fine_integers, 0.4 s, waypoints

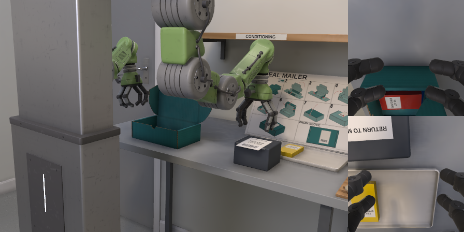R 547 -190 908, -1 1 -100, 2 100 1, 84, tips 19 -50 146, 18 50 147, -18 50 147, -18 -50 147. L 488 344 907, 0 -19 -98, 100 -3 0, 49, tips 18 33 131, 18 -33 131, -18 -32 131, -18 32 132. Base. Camera -608 -703 1211, 78 59 -22, 61 -79 2
54713,-18995,90761,-278,-31351,-130,8371,1864,-5009,14642,1842,4962,14651,-1842,4966,14659,-1842,-5050,14680,48844,34403,90690,21510,20962,-1991,4931,1828,3274,13092,1842,-3257,13140,-1842,-3234,13099,-1842,3185,13156,0,0,0

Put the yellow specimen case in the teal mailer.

59546,-29073,90723,-518,-31405,-32,8382,1863,-5045,14645,1842,4917,14657,-1842,5001,14658,-1842,-5063,14685,48886,34324,90692,21517,20967,-1998,4905,1829,3269,13092,1842,-3295,13139,-1842,-3211,13092,-1842,3127,13160,-6,4,-2
